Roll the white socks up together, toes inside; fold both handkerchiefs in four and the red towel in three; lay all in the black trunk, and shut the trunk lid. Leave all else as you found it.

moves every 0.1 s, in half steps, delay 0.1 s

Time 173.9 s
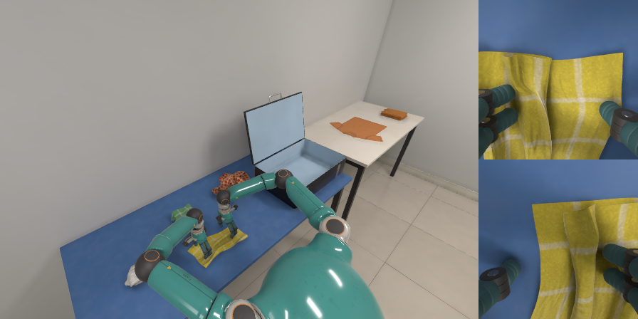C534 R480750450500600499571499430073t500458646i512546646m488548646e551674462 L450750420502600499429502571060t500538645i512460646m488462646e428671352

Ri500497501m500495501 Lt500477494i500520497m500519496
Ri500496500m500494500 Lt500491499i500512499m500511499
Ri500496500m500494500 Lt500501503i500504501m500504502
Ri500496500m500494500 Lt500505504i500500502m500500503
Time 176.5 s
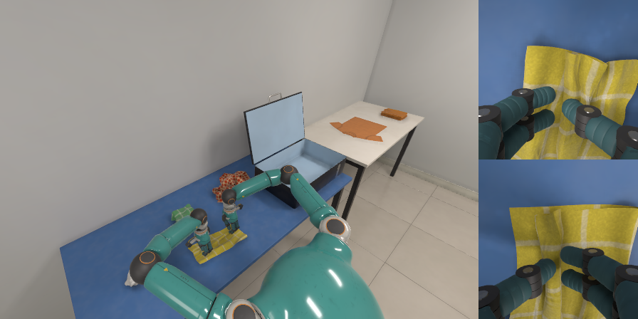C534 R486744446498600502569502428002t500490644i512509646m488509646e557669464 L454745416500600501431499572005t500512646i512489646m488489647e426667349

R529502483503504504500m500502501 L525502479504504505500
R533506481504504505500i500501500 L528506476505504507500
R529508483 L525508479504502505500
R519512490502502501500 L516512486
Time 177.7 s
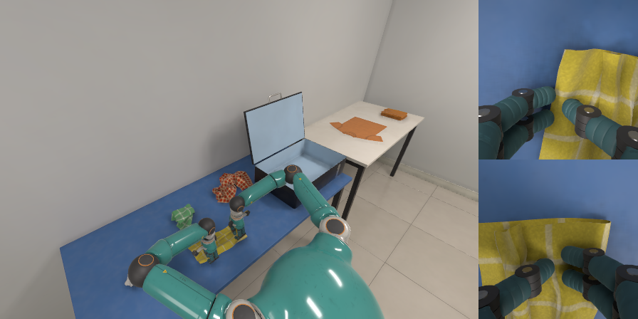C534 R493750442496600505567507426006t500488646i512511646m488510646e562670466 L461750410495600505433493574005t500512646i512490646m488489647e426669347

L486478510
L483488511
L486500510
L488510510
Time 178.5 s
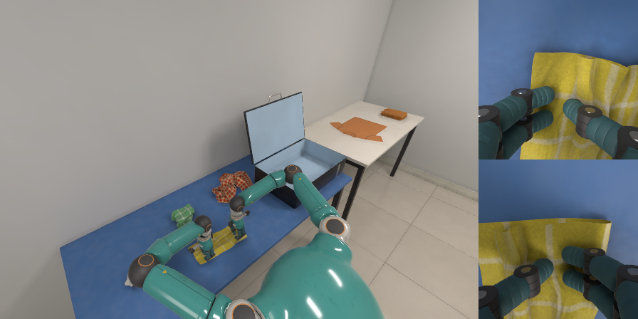C534 R493750442495600505567507426009t500486646i512512647m488512646e562670466 L456750413496600505433493574008t500514646i512488646m488488646e425669347

R495502506t500494500i500510500m500511501 L494502508t500506500i500492501m500492501
R494502508t500496500 L494502508t500503500
R494502508t500493500i500511500m500513500 L494502508t500507499i500488500m500489500
R495502506502500501500t500496500 L495502506t500503499i500492500m500492500
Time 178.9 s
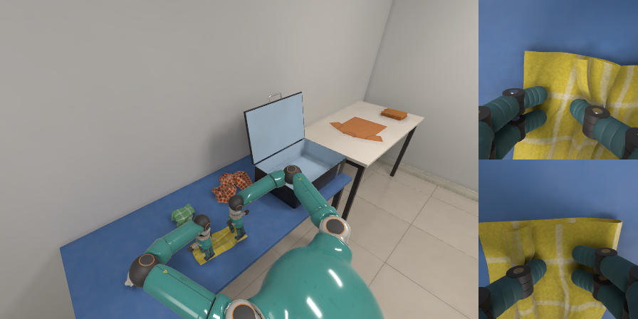C534 R492749443495600505567507426024t500480646i512521646m488520646e561670466 L455750415495600506433493574021t500519646i512481646m488481647e426670348

R495502506t500493500i500511500m500513500 L496502507t500507500i500488500m500488500
R495502506i500509500m500511500 L497502505i500490500m500490500
R495502506t500493500i500511500m500513500 L495502504501500503500t500508500i500487500m500487499
R496502507t500494500i500509500m500511500 L495502506i500490500m500490500e503494504
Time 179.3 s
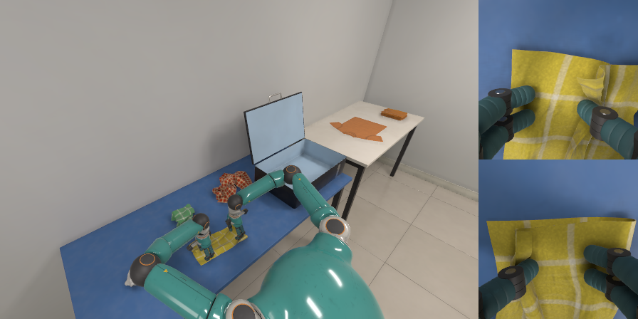C534 R490749445495600506567508426041t500473646i512531646m488532646e561671465 L454750416495600506433493574038t500526646i512471646m488471646e426670349

R497502505502500501500t500493500i500510500m500510500 L495502506t500507500i500488500m500489500e503494504
R497502505t500493500i500509500m500510500 L495502504502500501500t500507500i500489500m500490500
R495500506502500501500t500494500i500508500 L495502504t500507500i500490500m500490500
R495500506503500504500t500493500i500508500m500509501 L495502504504500502500t500508500i500490500m500491500
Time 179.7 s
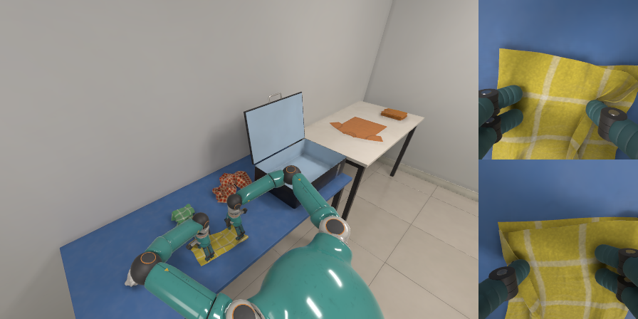C534 R490749446495600506567508426060t500465646i512541646m488542645e561671465 L453749417494600506433491574057t500534645i512460645m488460646e426669349

R495500506i500507500 L495502506t500507500i500491500m500492500
R495502506504500502500t500493500i500507500m500507501 L495502504501500503500t500507500i500491500m500492500
R495502506i500501500m500506500 L495502504503500504500t500505500i500493501m500494500
R496502507504500502500t500493500i500500501m500507500 L495502504t500506500i500492501m500493500
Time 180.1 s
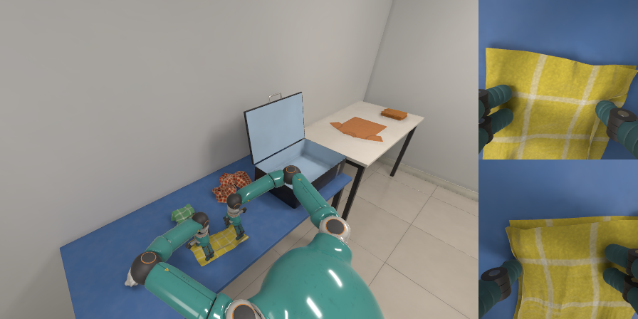C534 R488748447493599508567511426074t500458646i512549646m488549646e561671465 L452749419493599508433490574075t500543645i512451645m488451645e426669349

R496502507i500499501 L495502506504500502500t500505500
R496502507503500504500t500494500i500502501m500506500 L495502506t500506500i500493500
R495502506t500495500i500503500m500506500 L495502504503500504500t500505500i500494500m500501501
R495502506504500502500m500504500 L495502504i500496500m500503501
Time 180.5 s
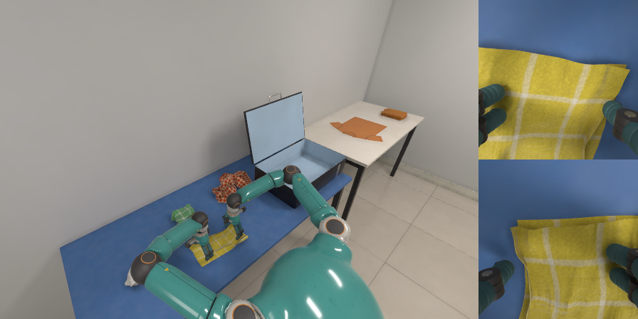C534 R487748448491599509567512426085t500451646i512550647m488555646e561671465 L451749420492599509433488573087t500549645i512445646m488446646e427669349

Rm500502500 Li500499501
R499502502m500499500 L497504501502500501500i500501501
Rm500497501 Li500503501m500502500
Rm500496501 L500504500i500504501
R499498502t500496500i500503501m500500501 L500500500t500504500i500501501m500497500
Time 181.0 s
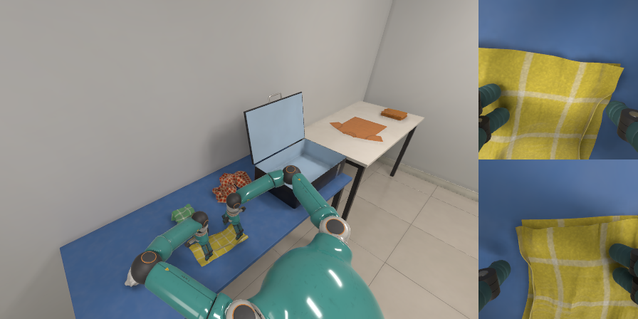C534 R487748449491599510567513427089t500448646i512552646m488557646e560671465 L450748420491599510433487573089t500552645i512442646m488449646e427669350

R499482502m500500501 L498482499i500502501
R498462499500498500500t500503500i500495500m500495501e504476497 L496460498t500497500i500504500m500505500
R498454495498490499500t500512500i500490500m500488500e502470496 L491442491500502500500t500488500i500511500m500512500
R498458490499482497500i500490500 L482434482497502496500i500511500m500512500
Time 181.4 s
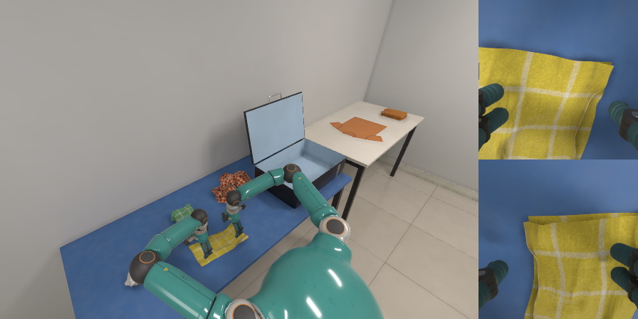C534 R486741448491599509569513429083t500450646i512549647m488551647e561666465 L449741420491599510434486574082t500550646i512448647m488452646e426665347

R495466484498472495500i500489500m500489500 L472426472496502495500t500492500i500511500m500512500
R491468479495462493500i500489500m500488500 L463418467494502495500i500511500m500512500
R491472477494456490500t500503500i500489500m500488500 L460416461492502494500t500497500i500512500m500512500e495462454
R491472477496456491500t500505500i500495500m500495500 L458416460492502494500t500495500i500512500m500505500e496464455
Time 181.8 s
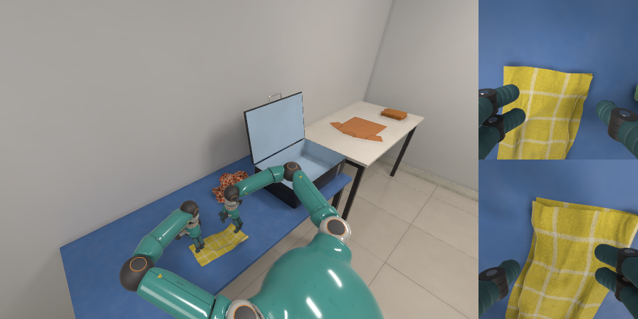C534 R485735445493600505583508445064t500457646i512538647m488539647e560664464 L443726414494600507434491575063t500542646i512460647m488465647e425660340

R488474476496454491500t500504500i500496500m500496500 L457416462494502495500t500489500i500510500m500505500e498468456
R488478476496454491500t500505500 L459424463494502495500t500489500i500505500
R483480476497452494500t500505500 L467436469493502496500t500497499i500504499m500504499
R481484476497448496500t500506499i500495499m500495499 L476454476495502497500t500487497i500513497m500513498
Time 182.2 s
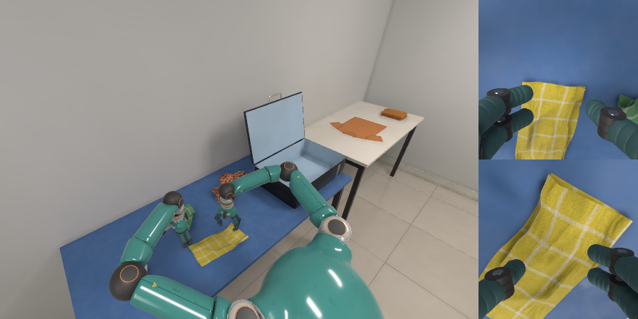C534 R483730440498600501597502477054t500463646i512533647m488534647e555663462 L434709405499600502435498576044t500532646i512470647m488471647e424653331

R476492476497446496500t500502500i500500499m500499500 L487474486496500498500t500496499i500504499m500503499
R471498478499444497500i500501500 L494488495t500487497i500508498m500508498
R469500477500440500500 Lt500504501i500495501m500494501
R469500477500440500500m500501500 Lt500505502
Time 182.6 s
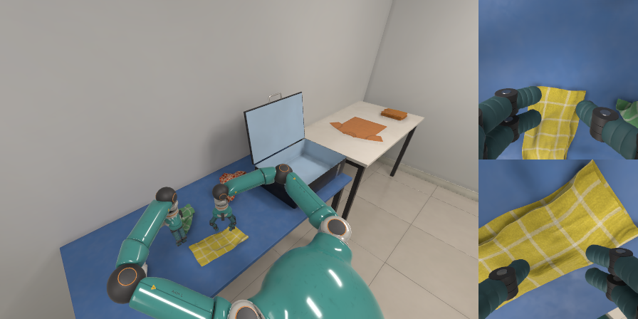C534 R477728435500600500598500518050t500466646i512532647m488532647e549664459 L432704403500600500435500576027t500522643i512478645m488479645e424652329

R467500476500440500500
R468502479500444500500 Li500497501
R481502488500466500500
R495500497500488500500
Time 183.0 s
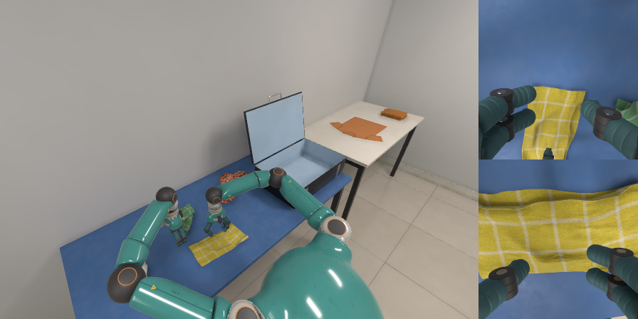C534 R471728430500600500583500556050t500466646i512533647m488533647e542666455 L432704403500600500435500576039t500529646i512472646m488472646e424652329

hold
hold
R500528500500498500500
R499556502
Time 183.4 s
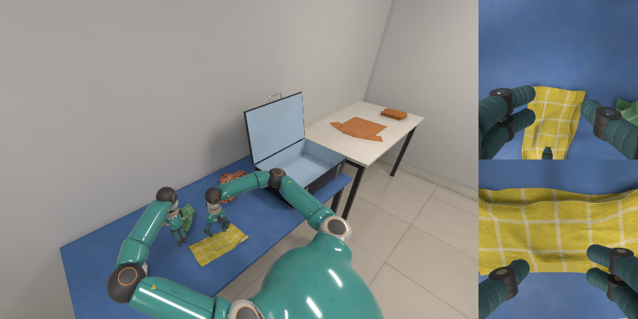C534 R471728430500600500582500558050t500466646i512533647m488533647e541666454 L432704403500600500435500576040t500529646i512472647m488472646e424652329

R500566500500496500500
R499560502e499522502
R502554501500498500500e497522501
R501546503500498500500
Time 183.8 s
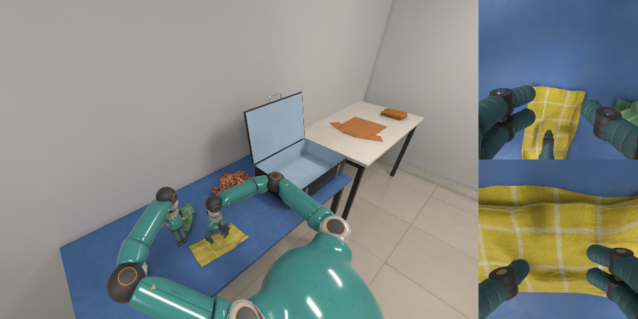C534 R471742430500600500580500560050t500466646i512533647m488533647e540672455 L432704403500600500435500576040t500529646i512472647m488472646e424651329

R500542500
R500534500
R500520500
R500506500
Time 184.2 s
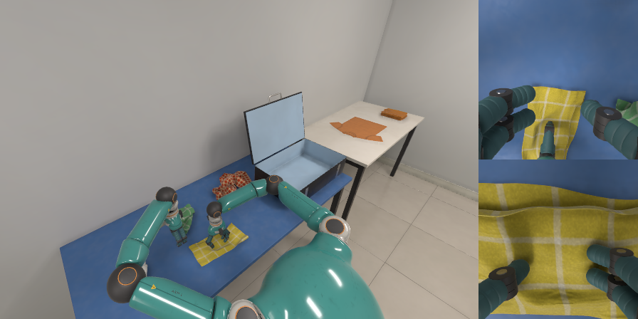C534 R471750430500600500580500560050t500466646i512533647m488533647e539677455 L432704403500600500435500576040t500529646i512472647m488472646e424651329

hold
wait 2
Rt500505500i500495500m500496500
Rm500495500
Rt500506500i500495500m500495500
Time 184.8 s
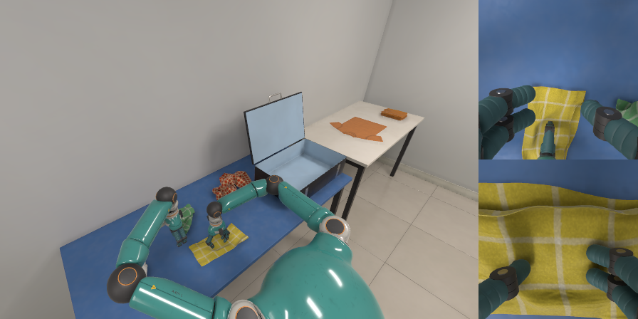C534 R471750430500600500580500560047t500468646i512532647m488532647e539677455 L432704403500600500435500576040t500529646i512472647m488472646e424651329

Rt500506500i500495500m500495500
Rt500506500i500495500m500495500
Rt500506500i500495500m500495500
Rt500506500i500495500m500495500
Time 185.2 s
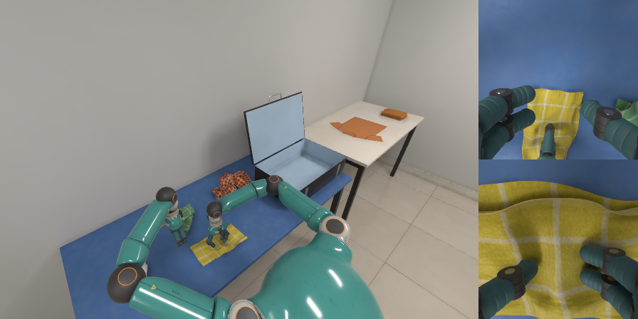C534 R470750430500600500580500560035t500474646i512526647m488526647e539677455 L432704403500600500435500576040t500529646i512472647m488472646e424651329

Rt500505500i500495500m500495500
R502504501t500505500i500495500m500495500
Rt500505500i500495500m500495500
Rt500505500i500495500m500495500
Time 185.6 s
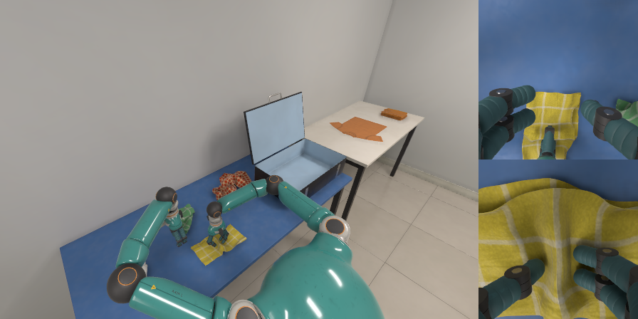C534 R471750430500600500580500560023t500480645i512521647m488520647e539677455 L432704403500600500435500576040t500529646i512472647m488472646e424651329

Rt500505500i500495500m500495500
Rt500505500i500495500m500495500
Rt500505500i500495500m500495500
Rt500505500i500495500m500495500
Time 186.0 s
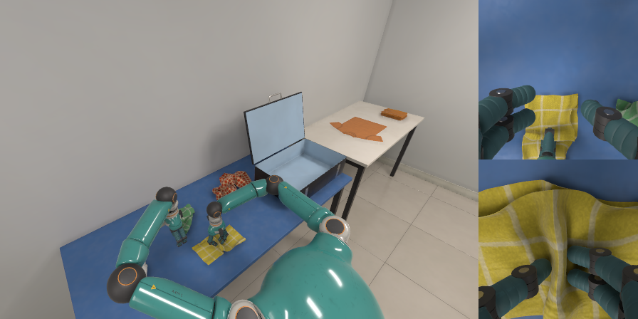C534 R471750430500600500580500560010t500487645i512515647m488514647e539677455 L432704403500600500435500576040t500529646i512472647m488472646e424651329

Rt500504500i500495500m500495500
Rt500504500i500495500m500495500
Rt500505500i500495500m500495500
Ri500495500m500495500
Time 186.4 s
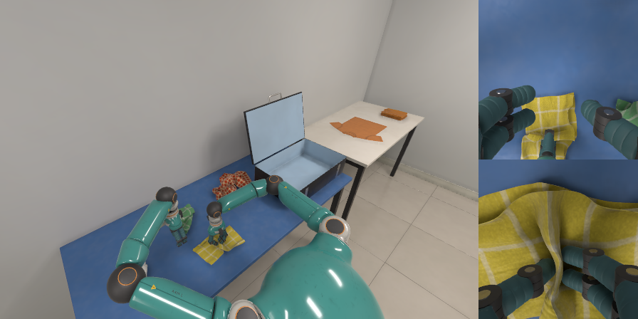C534 R471750430500600500580500560003t500490646i512510647m488510647e539677455 L432704403500600500435500576040t500529646i512472647m488472646e424651329

Rt500505500i500494500m500494500
Rt500500499i500493499m500494499
Ri500492499m500495499
Rt500509496i500493497m500493497
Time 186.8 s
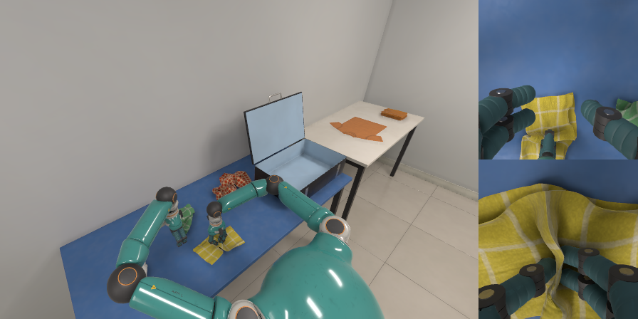C534 R471749430500600500580500560000t500489646i512506648m488507648e539677455 L432704403500600500435500576040t500529646i512472647m488472646e424651329

Rt500523489i500485492m500484492
Rt500533480i500477486m500476486
Rt500536476i500473483m500473483
Ri500473484
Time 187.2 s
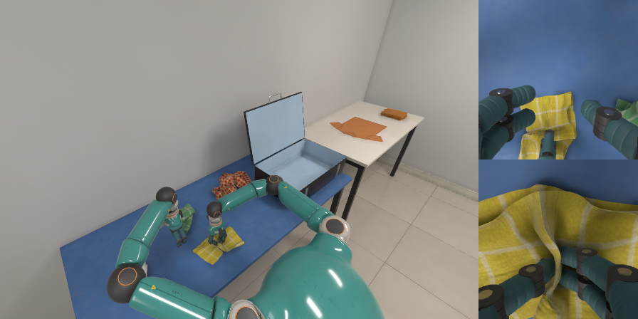C534 R470750430500600500580500560000t500491646i512506647m488507647e539677455 L432704403500600500435500576040t500529646i512472647m488472646e424651329

hold
Rt500535477m500472484
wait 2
R502474501
R503442499
R500422500 L500498500
R500422500
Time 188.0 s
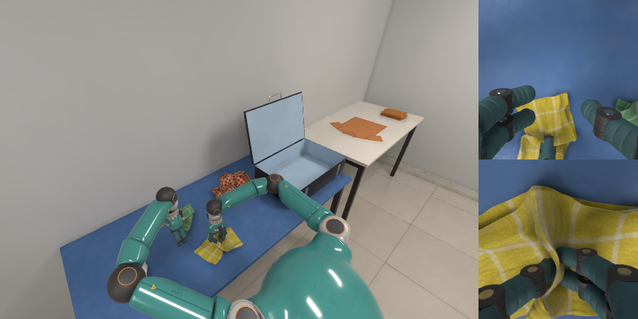C534 R471744430500600500580500560000t500492645i512505647m488507647e540674455 L432704403500600500435500576040t500529646i512472647m488472646e424651329

R500422500
R500430500
R500456500
hold
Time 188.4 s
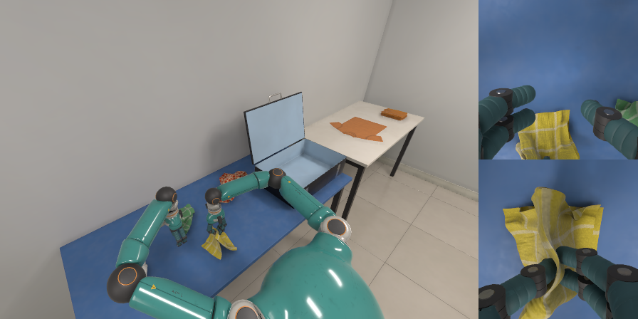C534 R471726430500600500580500560000t500492645i512505647m488507647e541665454 L432704403500600500435500576040t500529646i512472647m488472646e424651329

hold
hold
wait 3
R500502500
hold
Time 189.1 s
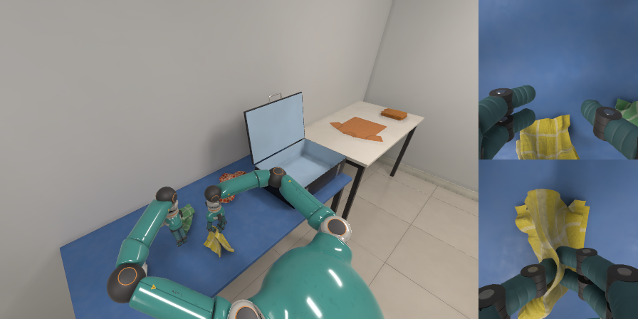C534 R471726430500600500580500560000t500492645i512505647m488507647e541665454 L432704403500600500435500576040t500529646i512472647m488472646e424651329

hold
hold
R538482518
R575464537e576472540 Le500500500
R592456548e591468541
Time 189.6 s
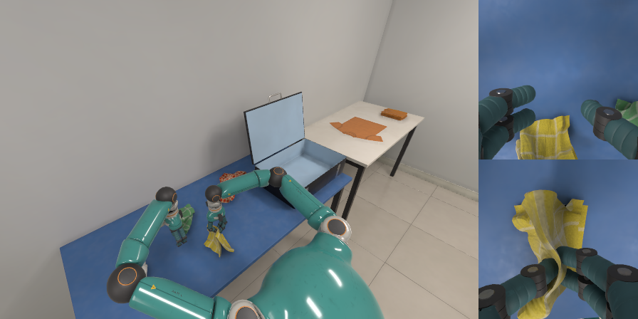C534 R476723433500600500580500561000t500492645i512505647m488507647e549662458 L432704402500600500435500576040t500529646i512472647m488472646e424651329

R592460548501500498500
R590470547504500493500
R593480546508498489500
R595492547511498483500
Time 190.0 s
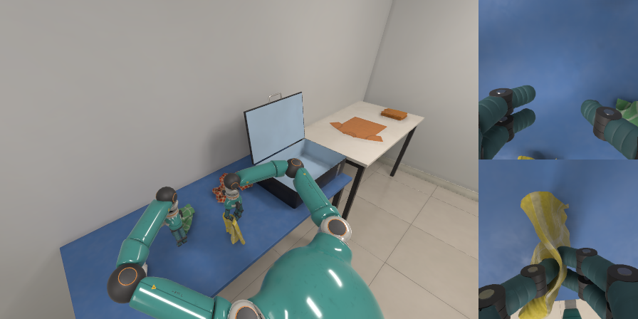C534 R496716443502600502579497561000t500492645i512505647m488507647e568658465 L432704403500600500435500576040t500529646i512472647m488472646e424652329

R595500547515498481500
R594506549516498479500e558488505
R594506549516498479500
R597506548516498479500
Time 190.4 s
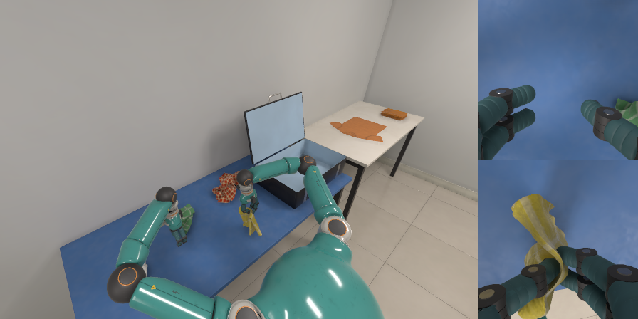C534 R514716453514598512577482561000t500493645i512505647m488506647e578657466 L432704403500600500435500576040t500529646i512472647m488472646e424652329

R597506548516498477500
R595506547516498477500
R595506547516500479500
R597508548516498479500e562500494
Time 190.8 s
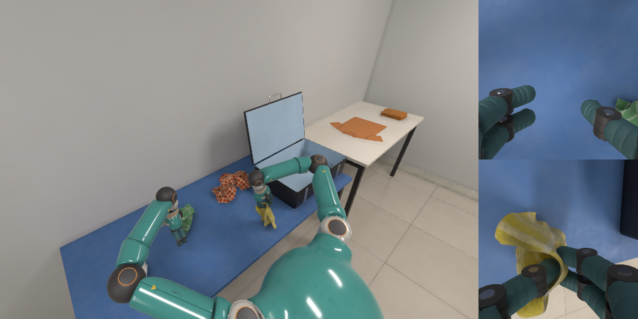C534 R536717463529593524572463559000t500493645i512505647m488506647e591657466 L432704403500600500435500576040t500529646i512472647m488472646e424652329

R593508546517498480500
R576514535517498480500
R552524521515498481500e514504498
R516534499514500482500e469496504
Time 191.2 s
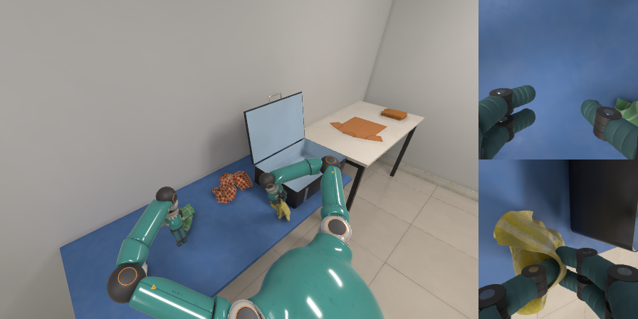C534 R555719473541584535565446554000t500493645i512505647m488506647e603658465 L432704403500600500435500576040t500529646i512472647m488472646e424651329

R483544480515500483500e426488509
R461552466515500485500e389484505
R450554458511500488500e369482495
R446554456508500489500e370484486
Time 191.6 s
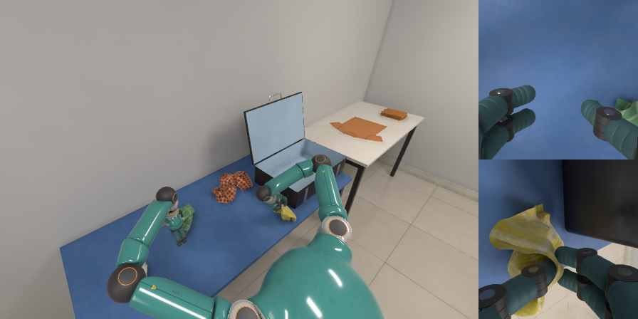C534 R553730469552573544556432547000t500493645i512505647m488506647e582655466 L432703403500600500435500576040t500529646i512472647m488472646e424651329

R448554457507500490500e379506482
R451552459505500494500e400526484
R456550463504500497500e418534484
R459548467
